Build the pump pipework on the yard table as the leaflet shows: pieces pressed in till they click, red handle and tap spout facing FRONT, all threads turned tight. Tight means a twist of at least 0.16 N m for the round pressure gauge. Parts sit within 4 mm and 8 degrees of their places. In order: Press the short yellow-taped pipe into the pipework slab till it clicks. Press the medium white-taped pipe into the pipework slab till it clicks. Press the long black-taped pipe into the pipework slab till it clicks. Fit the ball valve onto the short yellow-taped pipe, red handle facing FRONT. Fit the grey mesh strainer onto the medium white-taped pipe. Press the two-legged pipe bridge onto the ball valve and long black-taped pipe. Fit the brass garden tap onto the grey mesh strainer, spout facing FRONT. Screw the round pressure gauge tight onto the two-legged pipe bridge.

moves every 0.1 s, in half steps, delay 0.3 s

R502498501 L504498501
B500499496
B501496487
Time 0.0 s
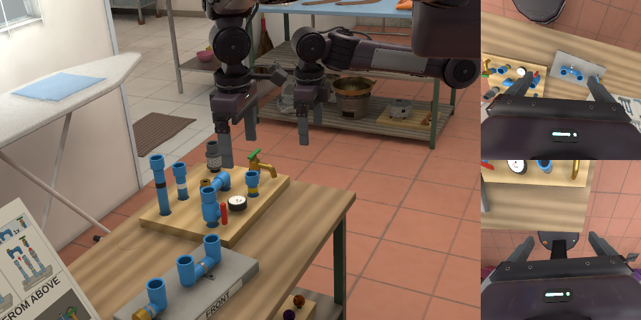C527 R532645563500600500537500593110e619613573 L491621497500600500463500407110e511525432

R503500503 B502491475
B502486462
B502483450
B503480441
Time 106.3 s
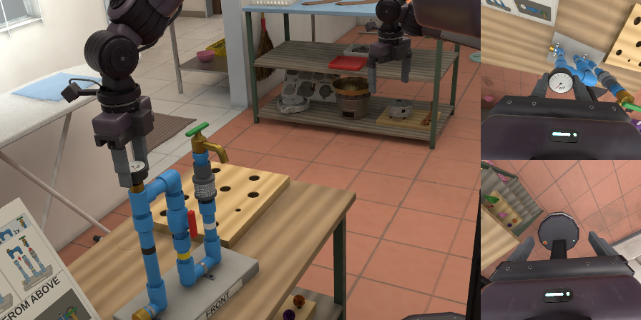C527 R593644630500600500586500551110e669612586 L446613465500600500553500585046e512504496

L504496499500602500500
L504496499500602500500
L504496499500602500500
L504496499500602500500
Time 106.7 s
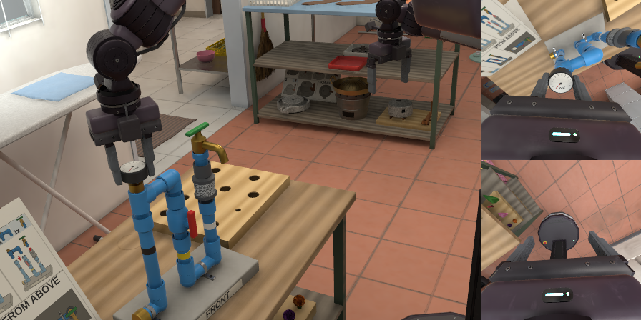C527 R593644630500600500586500551110e669612586 L446614465500600500597500522046e509504501

L504496499500602500500
L504496499500602500500
L504496499500598500513
L504496499500574500500
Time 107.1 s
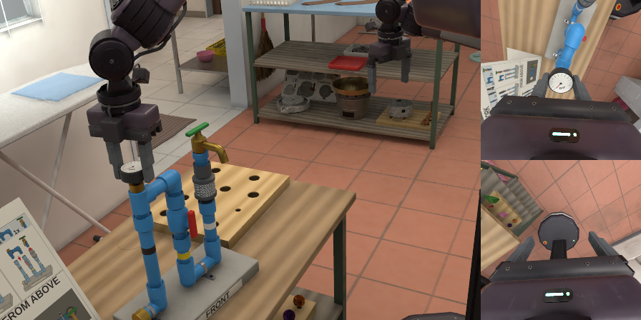C527 R593644630500600500586500551110e669612586 L446614465500600500585500447046e506507506

L504496499500548500500
L504496499500522500500
L504496499500506500500
L504498499
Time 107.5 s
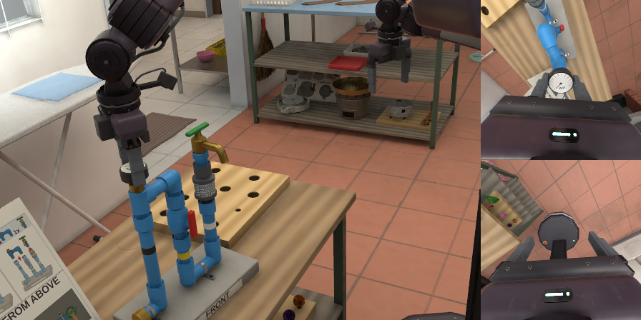C527 R593644630500600500586500551110e669612586 L446614465500600500537500407046e504510509

hold
hold
hold
hold
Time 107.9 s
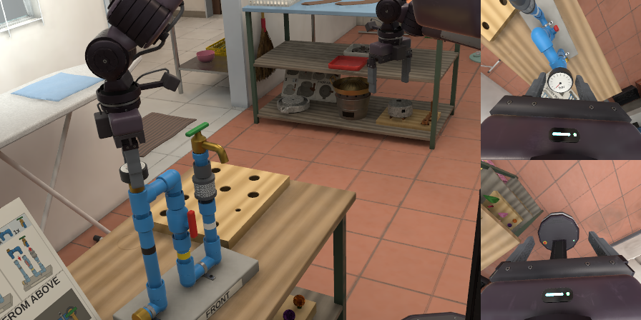C527 R593644630500600500586500551110e669612586 L446613465500600500530500405059e504510509

L504498499500472500500
L504496499500442500500
L504496501500420500500
L504498499500406500500
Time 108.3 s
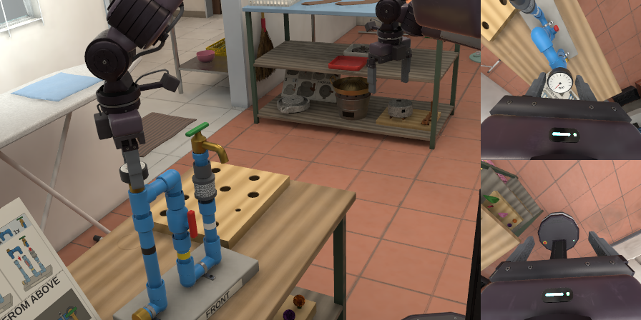C527 R593644630500600500586500551110e669612586 L446614465500600500539500408059e504510508

L504498499500398500500
L502498499500398500500
L502498501500400500500
L504498501500398500500
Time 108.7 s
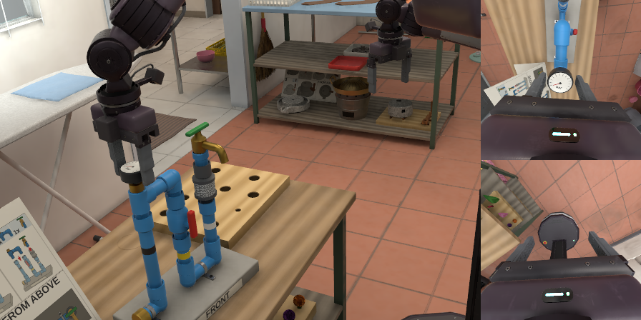C527 R593644630500600500586500551110e669612586 L446613465500600500588500453059e507506505

L502496501498398499500
L502496499498400499500
L504498499499400502500
L504500499499398502500
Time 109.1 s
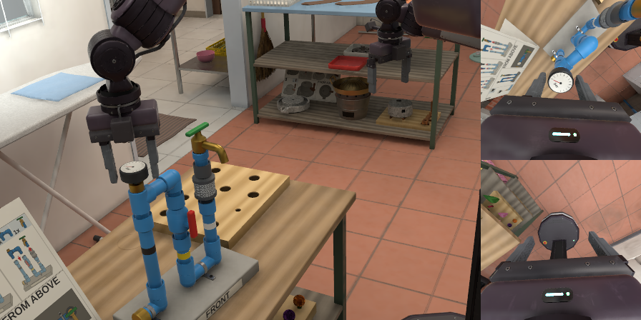C527 R593644630500600500586500551110e669612586 L446613465500600500596500529059e509504501

L502498499500398500500
L502498501500400500500
L502498501500400500500
L504498499500398500500
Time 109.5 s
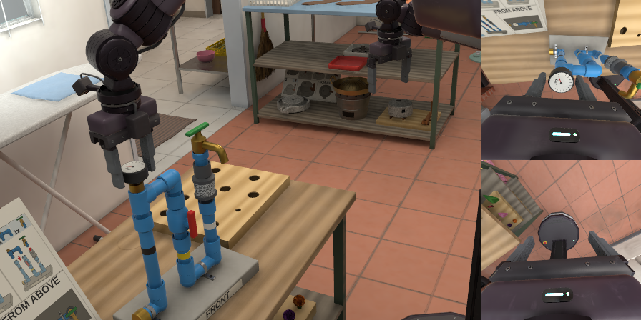C527 R593644630500600500586500551110e669612586 L446613465500600500548500588059e512504496

L504498499500398500500
L504498499500398500500
L504498501500400500500
L502498501500400500500
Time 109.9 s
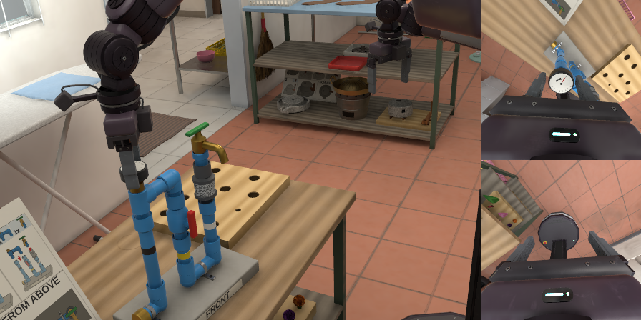C527 R593644630500600500586500551110e669612586 L446613465500600500473500596059e514506491

L502498499500398500500
L504498499500400500500
L504496499500412500500
L504498499500426500460
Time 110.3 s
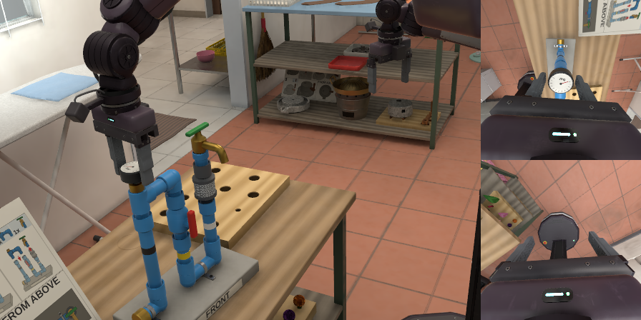C527 R593644630500600500586500551110e669612586 L446613465499600500413499549059e516510486

L504498501500448500460
L504498501501470498460
L504498499500488500500
hold
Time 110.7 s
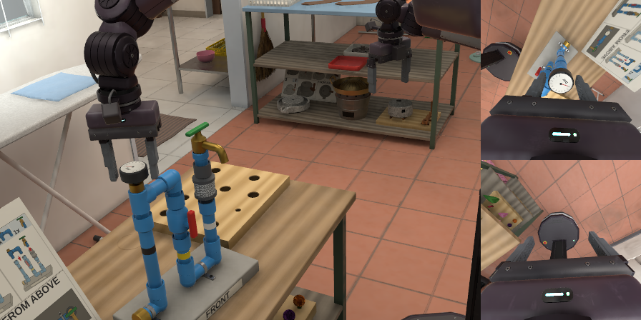C527 R593644630500600500586500551110e669612586 L446613465499600500400499495059e517513483

L502496499500500500460
L502496499500500500490
L504496499500500500490
L504496499500500500490
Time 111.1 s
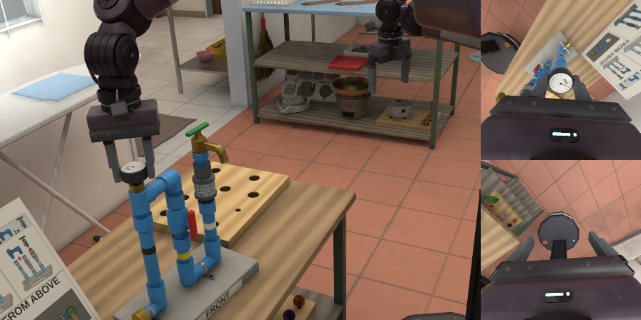C527 R593644630500600500586500551110e669612586 L446614465500600500401500489046e517513483

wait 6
L504494499500530500500
L504496499500562500500
L504496499499586502500
L504494499499602502500
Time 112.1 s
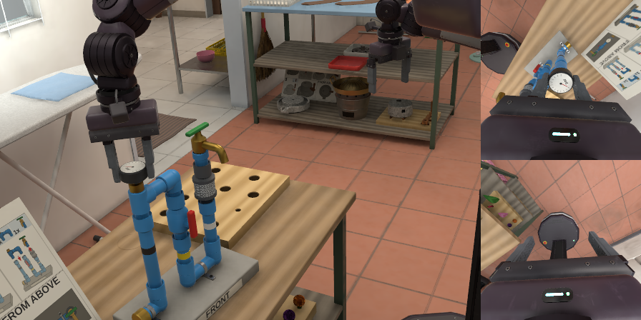C527 R593644630500600500586500551110e669612586 L446614465500600500400500498046e516513483

L504494499500608500500
L504494499500608500500
L504494499499608502500
L504494499499608502500
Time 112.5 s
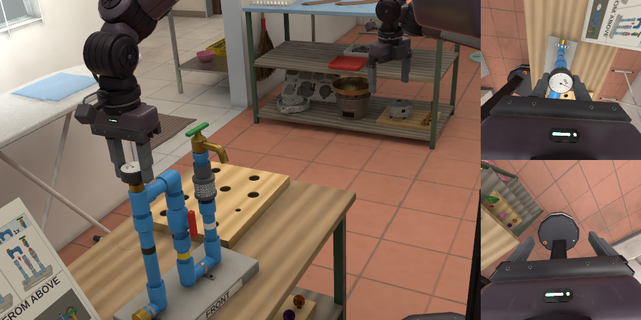C527 R593644630500600500586500551110e669612586 L446614465500600500425500566046e515509487

L504494499500608500500
L502494499500608500500
L504494499499610502500
L504494499499610502500
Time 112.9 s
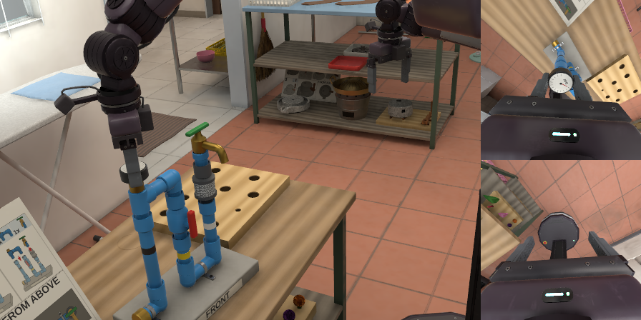C527 R593644630500600500586500551110e669612586 L446614465500600500498500600046e514505493

L503494497500608500500
L502494499500608500500
L504494499500608500500
L504494499500608500500
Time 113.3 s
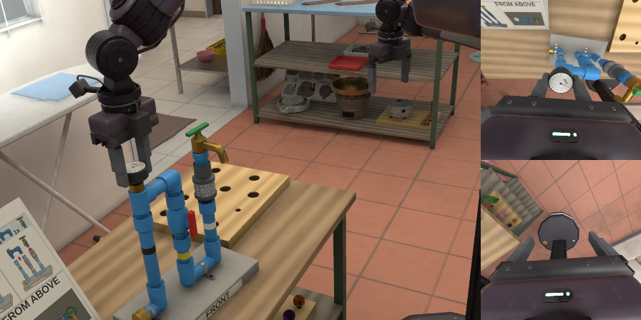C527 R593644630500600500586500551110e669612586 L446614465500600500573500569046e511504498

L504494499500608500500
L504494499500608500500
L504494499500608500500
L504494499500608500500
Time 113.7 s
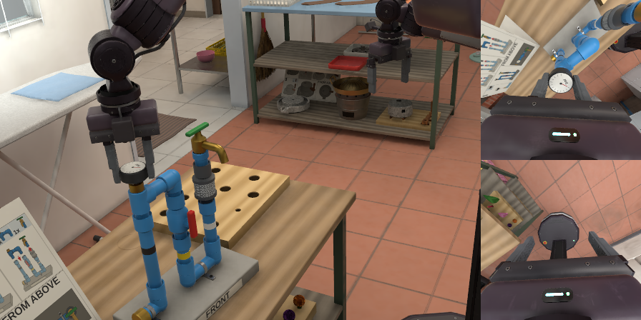C527 R593644630500600500586500551110e669612586 L446614465500600500600500493046e508505504

L504492499500596500500
L505492497500582500500
L505492497500564500500
L504492499500546500500
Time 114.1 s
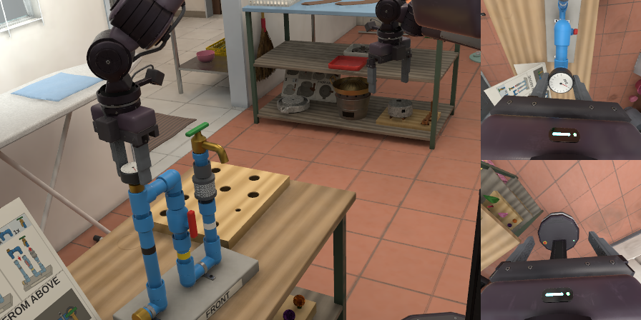C527 R593644630500600500586500551110e669612586 L446614465500600500565500424046e505508508

L504492499500528500500
L505492497500514500500
L505492497500508500500
L504492499500508500500
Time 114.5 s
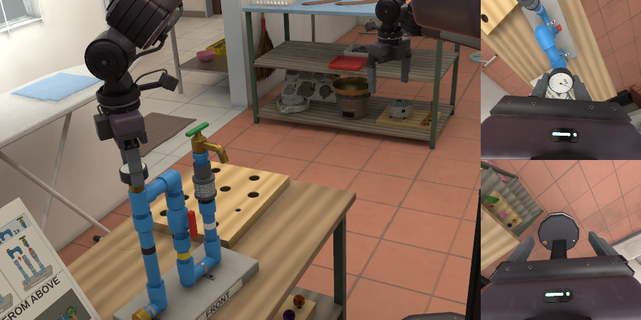C527 R593644630500600500586500551110e669612585 L446614465500600500534500406046e503510510

L504492499500508500500
L506492500500508500500
L504496499500500500500
hold
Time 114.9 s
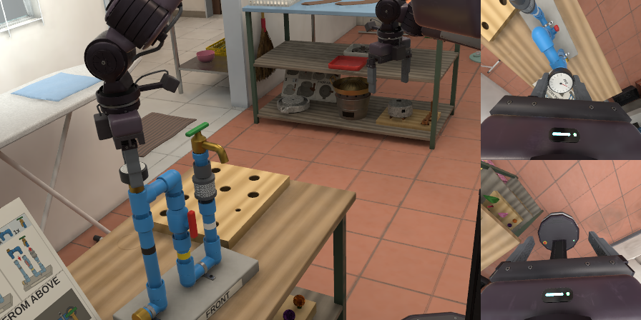C527 R593644630500600500586500551110e669612586 L446614465500600500530500405046e503511510

hold
hold
hold
L504496499500500500520
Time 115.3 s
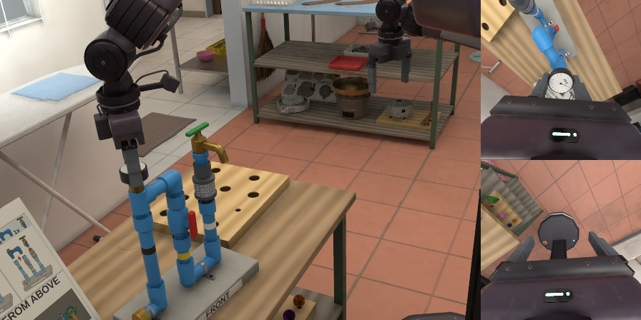C527 R593645630500600500586500551110e669612586 L446614465500600500530500405046e503511510

L504498499
hold
hold
hold
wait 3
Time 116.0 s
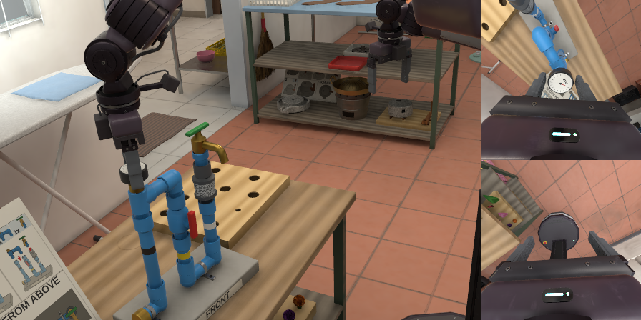C527 R593644630500600500586500551110e669612586 L446614465500600500530500405066e503511509

hold
hold
L504498501
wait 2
L504480499
L504458499
L509436496
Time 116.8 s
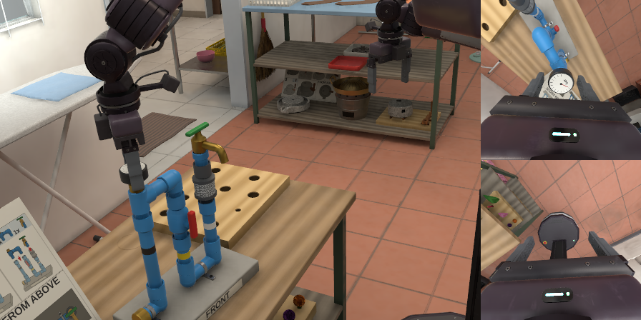C527 R593644630500600500586500551110e669612586 L446614465500600500530500405066e503511510

L517422492
L535430478
L551450464
L564472453
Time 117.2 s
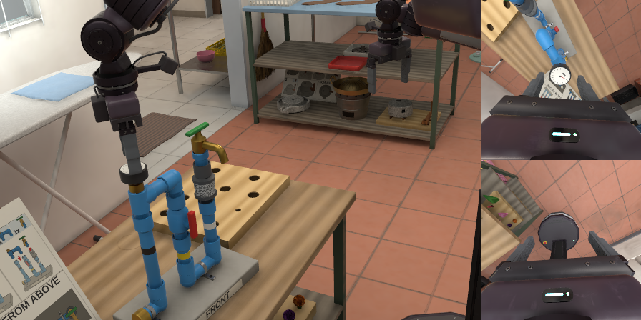C527 R593645630500600500586500551110e669612586 L447602465500600500530500405066e506504511

L567486450
L556494461
L538496475
L520498489
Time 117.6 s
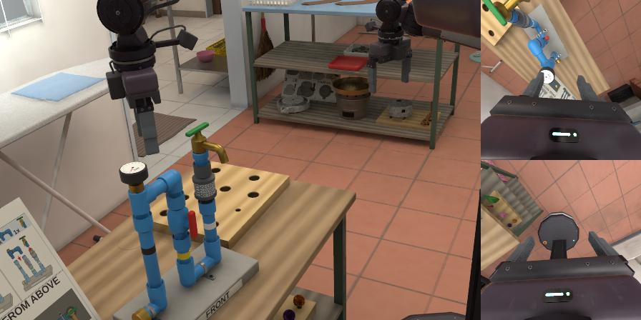C527 R593644630500600500586500551110e669612586 L460594455500600500530500405066e509499511

L507498498
hold
hold
hold
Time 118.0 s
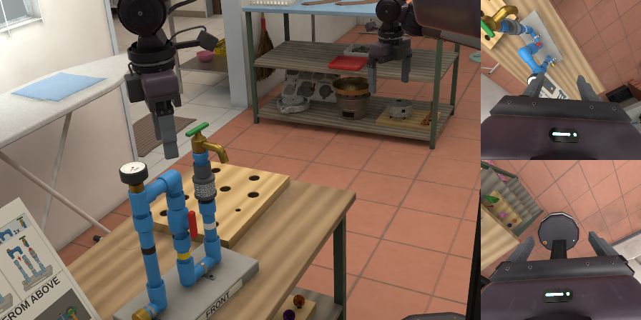C527 R593645630500600500586500551110e669612586 L464594452500600500530500404066e509499510

hold
L504498499
hold
hold
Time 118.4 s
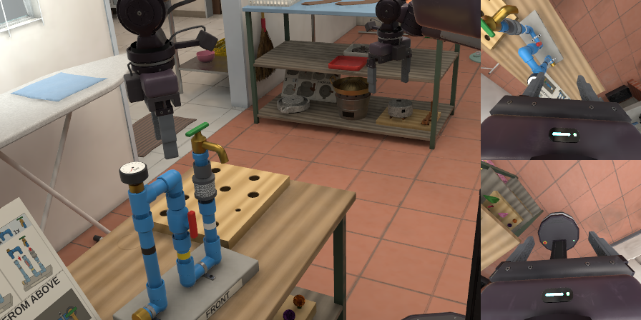C527 R593644630500600500586500551110e669612586 L464594452500600500530500405066e509499510

hold
hold
hold
hold
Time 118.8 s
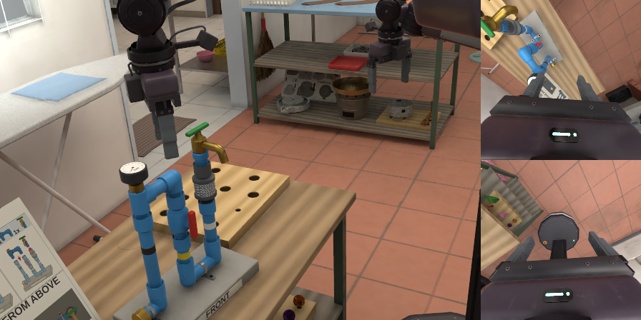C527 R593645630500600500586500551110e669612586 L464594452500600500530500405066e509499510

done
